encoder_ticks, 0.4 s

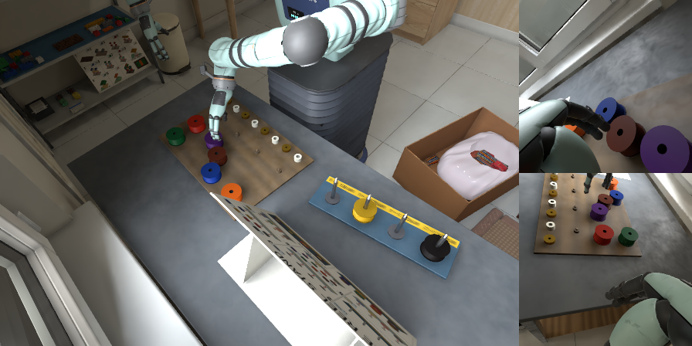R joints 40 94 -25 105 144 -93 12, 423 -367 901, -45 -3 -89, 64 69 -34, 81, tips 13 -10 103, 18 89 104, 3 90 105. L joints 113 29 -101 102 -146 104 -80, 515 18 829, 0 0 -100, -85 -53 -1, 66, tips 13 0 104, 20 -79 105, 6 -79 105. Torso joints 161. Base. Camera 873 617 1500, -38 -47 -80, -72 70 -7
2503,3121,1769,3242,3681,985,2183,81,13,-10,103,18,89,104,3,90,105,3334,2383,895,3209,389,3233,1138,66,13,0,104,20,-79,105,6,-79,105,161,0,0,2048

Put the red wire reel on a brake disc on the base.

2504,3122,1769,3243,3681,985,2184,81,13,-10,103,18,89,104,3,90,105,3351,2200,913,3006,437,3212,1089,66,13,0,104,20,-79,105,6,-79,105,160,0,0,2048
